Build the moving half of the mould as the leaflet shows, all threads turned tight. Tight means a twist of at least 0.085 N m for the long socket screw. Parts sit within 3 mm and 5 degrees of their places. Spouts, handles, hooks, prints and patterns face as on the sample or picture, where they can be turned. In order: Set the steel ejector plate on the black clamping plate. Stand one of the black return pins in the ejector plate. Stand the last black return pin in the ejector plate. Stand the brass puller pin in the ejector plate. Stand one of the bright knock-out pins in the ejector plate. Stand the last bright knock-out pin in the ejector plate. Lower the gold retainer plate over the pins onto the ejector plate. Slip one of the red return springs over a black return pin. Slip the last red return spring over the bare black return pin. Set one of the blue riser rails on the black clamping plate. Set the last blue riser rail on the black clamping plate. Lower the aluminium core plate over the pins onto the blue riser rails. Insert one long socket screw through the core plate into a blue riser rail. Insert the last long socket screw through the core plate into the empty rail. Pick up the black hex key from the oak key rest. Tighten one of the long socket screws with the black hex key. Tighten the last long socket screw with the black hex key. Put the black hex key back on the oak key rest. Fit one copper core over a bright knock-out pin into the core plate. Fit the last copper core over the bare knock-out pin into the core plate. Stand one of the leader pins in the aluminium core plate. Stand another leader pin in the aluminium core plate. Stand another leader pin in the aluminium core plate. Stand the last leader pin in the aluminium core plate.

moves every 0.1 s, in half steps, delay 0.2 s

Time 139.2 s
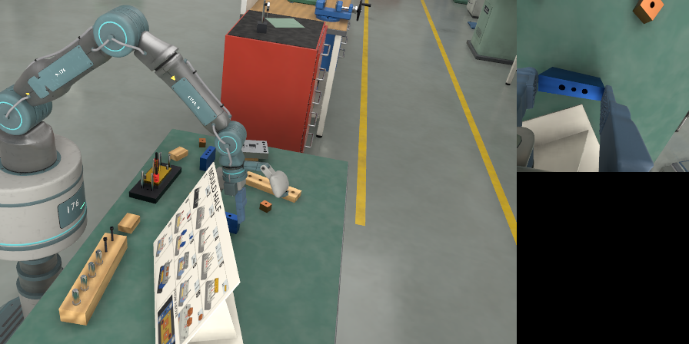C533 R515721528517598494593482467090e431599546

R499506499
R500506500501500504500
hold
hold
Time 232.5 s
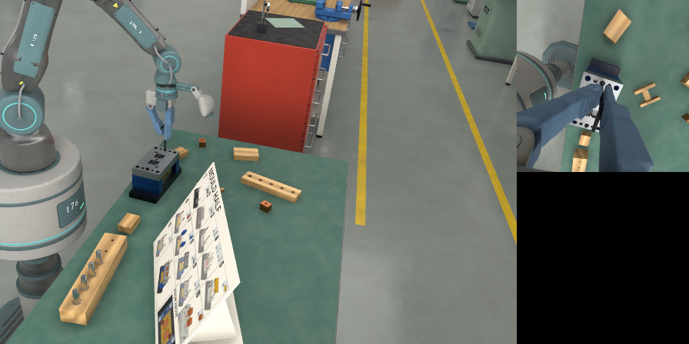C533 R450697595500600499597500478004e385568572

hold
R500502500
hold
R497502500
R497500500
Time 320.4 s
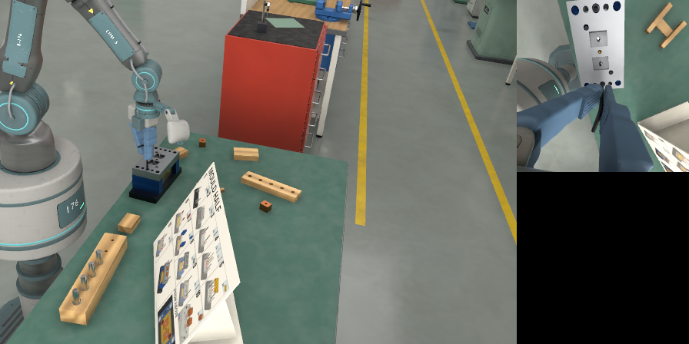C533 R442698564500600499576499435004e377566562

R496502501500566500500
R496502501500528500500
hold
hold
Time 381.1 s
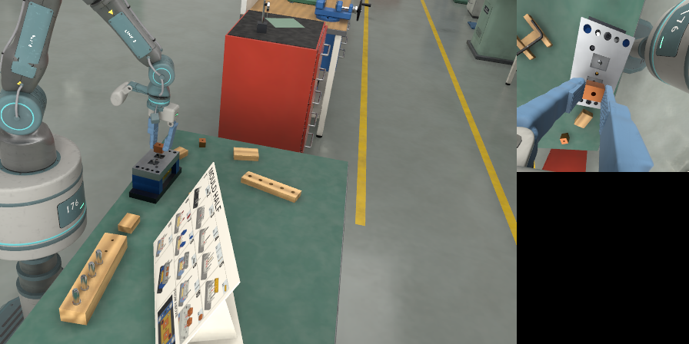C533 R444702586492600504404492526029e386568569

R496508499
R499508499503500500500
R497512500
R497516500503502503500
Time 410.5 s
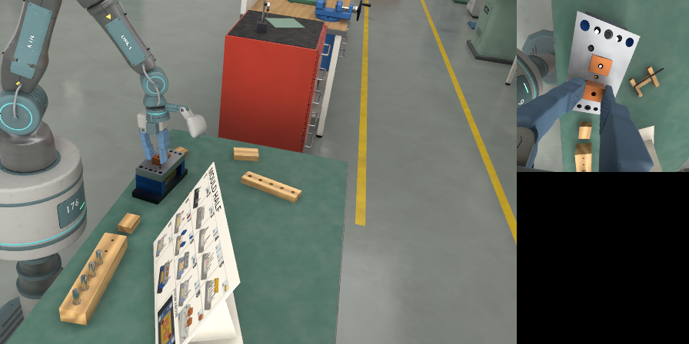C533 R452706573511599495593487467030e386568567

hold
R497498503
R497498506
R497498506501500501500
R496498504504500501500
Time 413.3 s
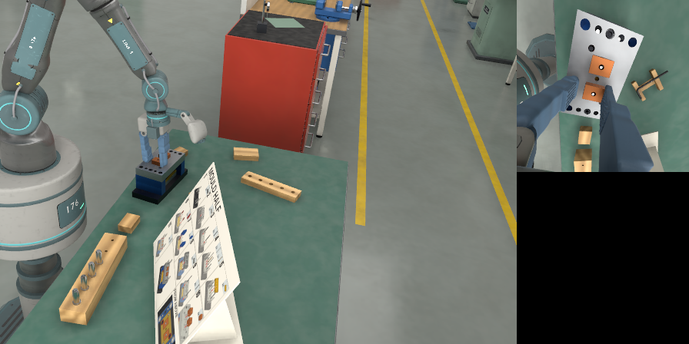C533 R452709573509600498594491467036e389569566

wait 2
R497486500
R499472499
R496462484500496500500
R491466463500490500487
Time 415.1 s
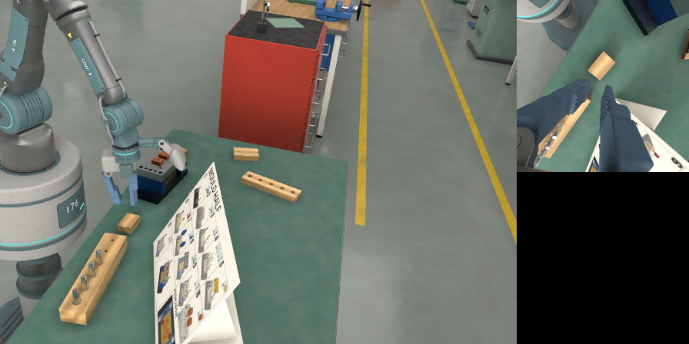C533 R438706510504600502597496525023e385570540

R472508377496466504500
R476506393494470503500
R482504424496480501500
R488502452496488501500
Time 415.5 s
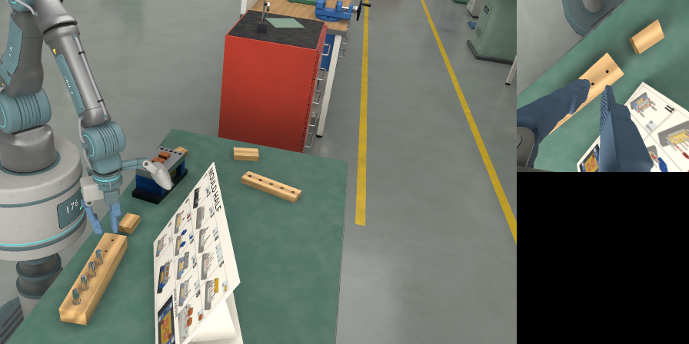C533 R433708484501600501588498548023e387574527

R494500480
hold
hold
hold
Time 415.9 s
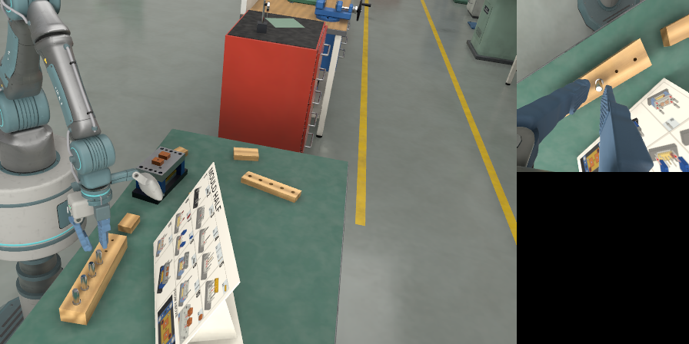C533 R431709475501600500584499555023e387576524

hold
R499498501
hold
R500498503
hold
R499496504500498500500
hold
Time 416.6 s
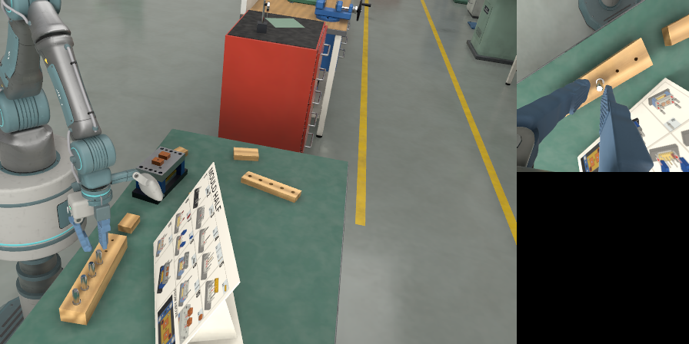C533 R431709475501600499584500555023e387576524

hold
R499498501
R499506501
R500522503
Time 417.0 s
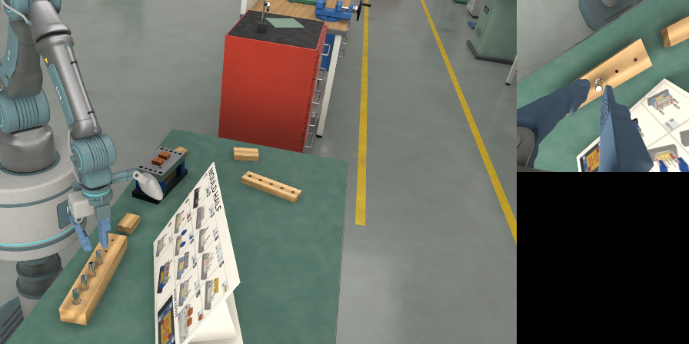C533 R431709475500600499583500555023e387576524

R499540504
R500556503
R497552503
R497534503
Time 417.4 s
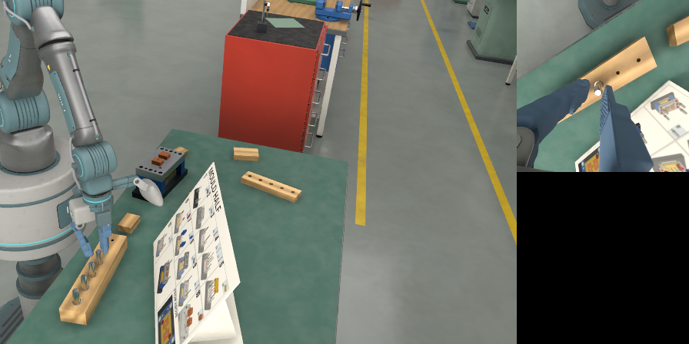C533 R431716475500600500583500555023e391579520

R497512503
hold
hold
R499498501500500500477
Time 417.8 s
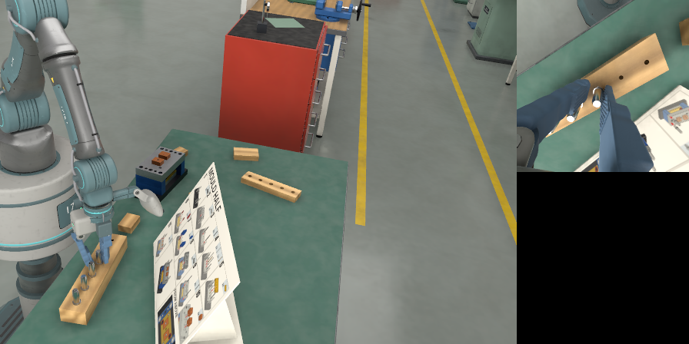C533 R431721475500600500583500555023e393581518

hold
hold
hold
hold
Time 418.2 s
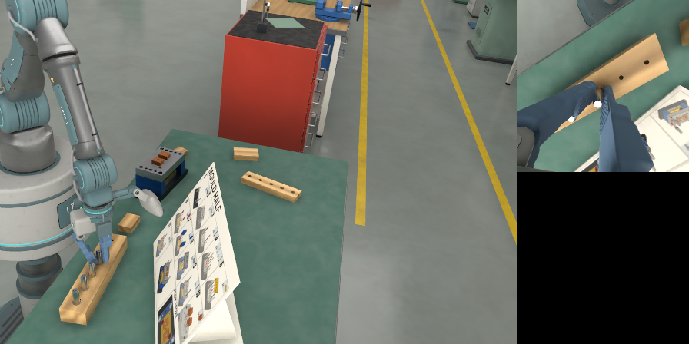C533 R431721475500600500583500555013e393581518

hold
R500484503
R500466503
R502436513499496499500
R503418531500492500500
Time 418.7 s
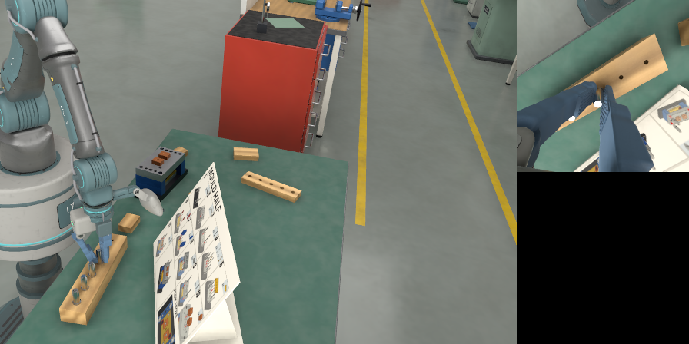C533 R431718475500600500583500555012e392580519

R508422569500482500500
R511442603500474500500
R514466629500466500500
R516478638503462500500
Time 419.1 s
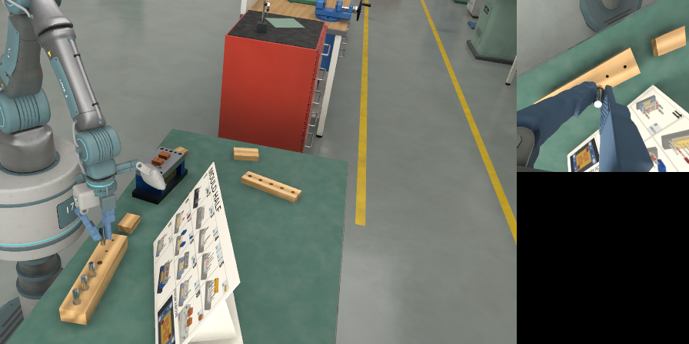C533 R433705487501600499576500564012e385572533

R517484643503462500500
R517484643503462500500
R517484645503462500500
R517484643503462500500
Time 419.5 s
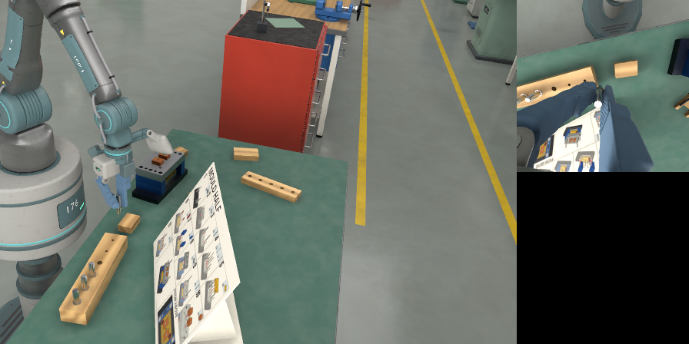C533 R436701515501600498557501582012e380567547

R517484643503462500500
R517484643503462500500
R516484644503462500500
R517484643504462501500
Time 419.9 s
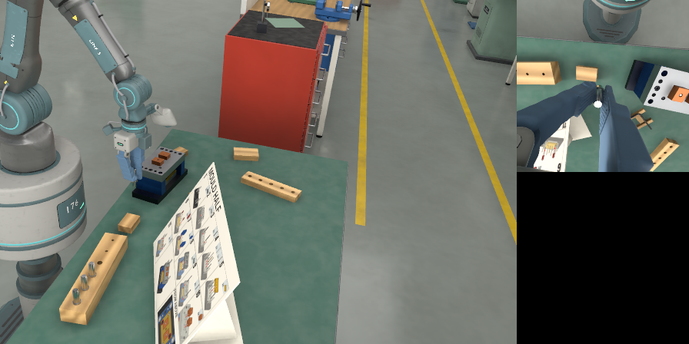C533 R440698543501600498534501594012e375565557

R517484643504462501500
R517484643504462501500
R517484643504460499500
R516486638503462500500
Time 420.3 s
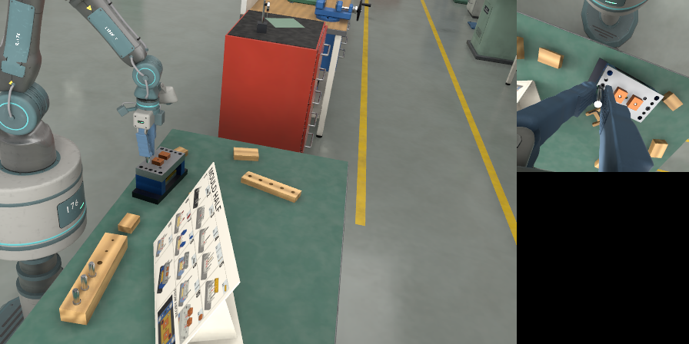C533 R443695571500600499508501600012e375565564

R514496620503468500500
R511510595503476500500
R506524557504484501500
R502528524503492500500
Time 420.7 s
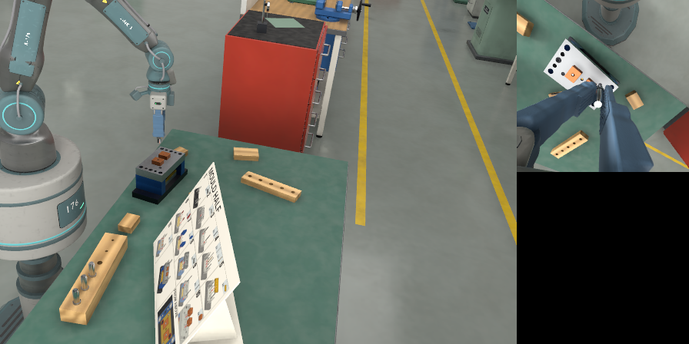C533 R446694595501600499486501599012e380567571

R501518504
R497506500
hold
hold
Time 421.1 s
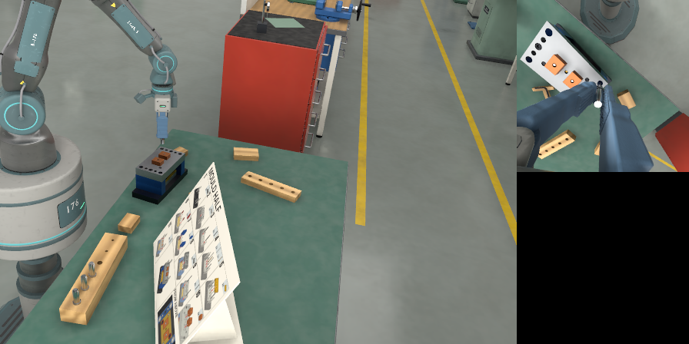C533 R447698599500600500482500598012e384568573

R499498499
hold
hold
R499498496
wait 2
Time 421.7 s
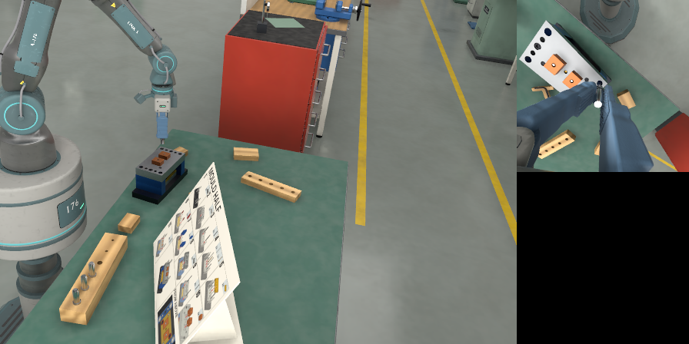C533 R447698599501600500482500598012e384568573

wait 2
R497500497
R497504497
R496506499
R496506499
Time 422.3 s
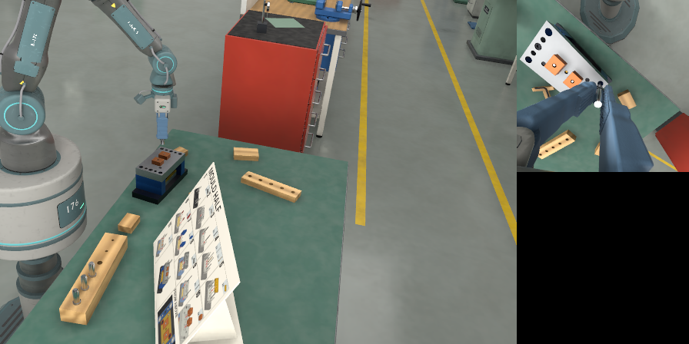C533 R447699598501600500482500598012e384568573

R496506499
R496506499
R497506497
R497508497
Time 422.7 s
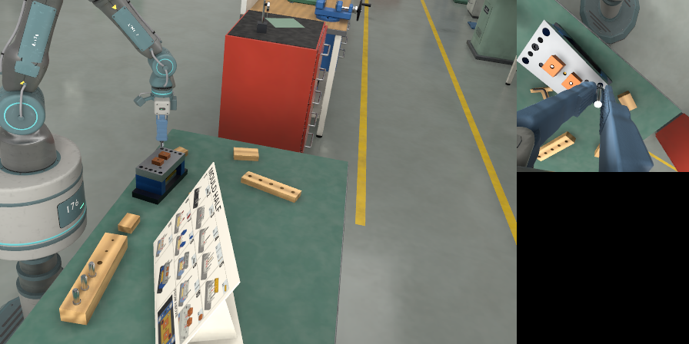C533 R447701598500600500482500598012e385569574

R499510499
R497510500
R497508500
R499508499
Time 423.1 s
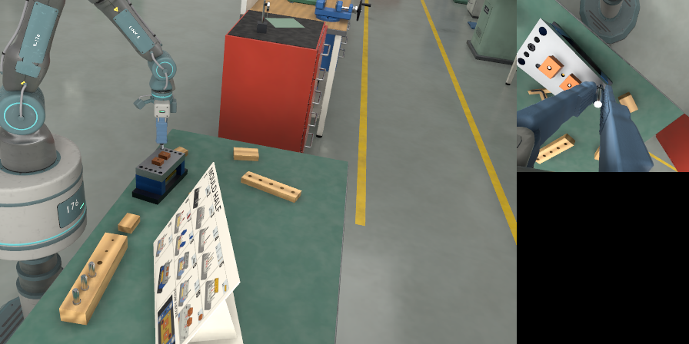C533 R447703598500600500482500598012e387569574

R497510497
R499498499
hold
hold
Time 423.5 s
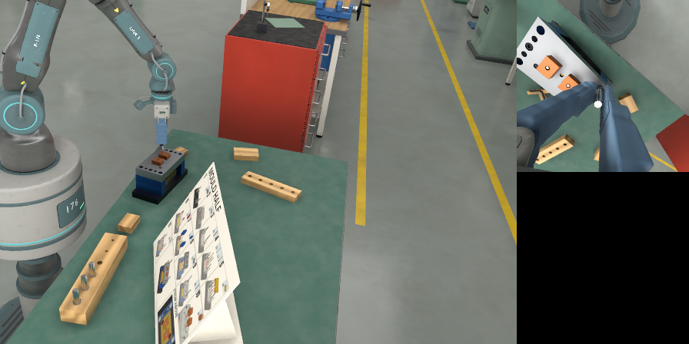C533 R447704598501600500482500598012e387569574

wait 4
R497502497
R497508497
R497512497
R497518497
R499522499
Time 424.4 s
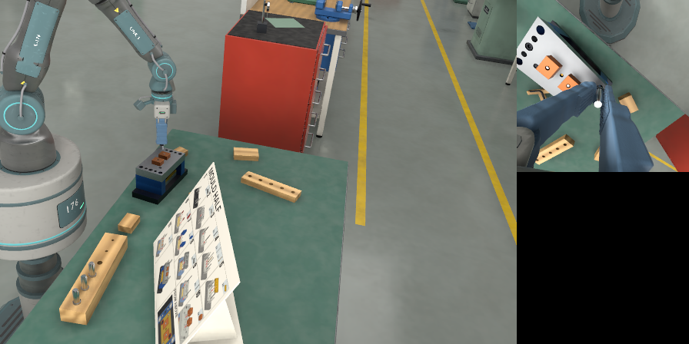C533 R447704598501600500482500598012e387569575

R497524497
R497530497
R497532497
R497534497
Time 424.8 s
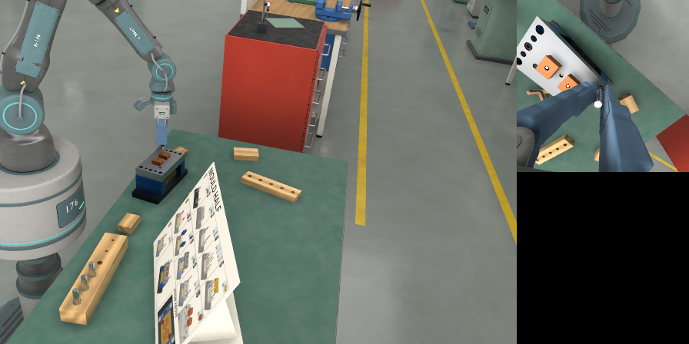C533 R447705598501600500482500598012e388570575

R497532497
R497532497
R497532497
R497530497
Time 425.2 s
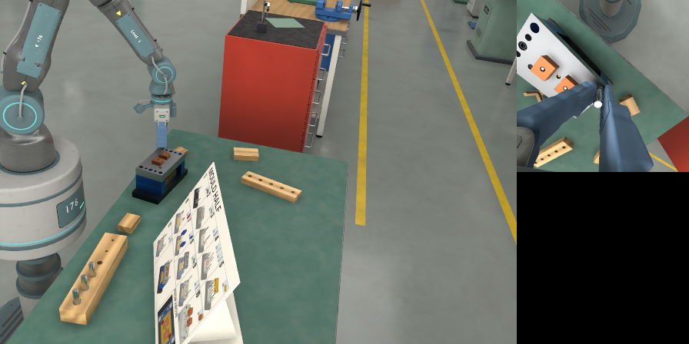C533 R447707598501600500482500598012e390571576

R497528497
R499498499
hold
hold
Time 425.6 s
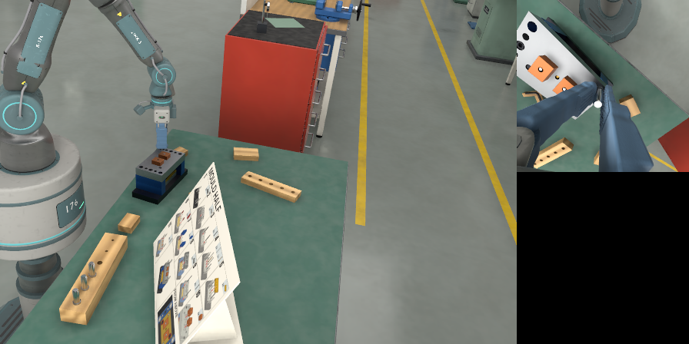C533 R447708598501600500482500598012e390571576

hold
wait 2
R497498497500500500510
R497498497500500500506
hold
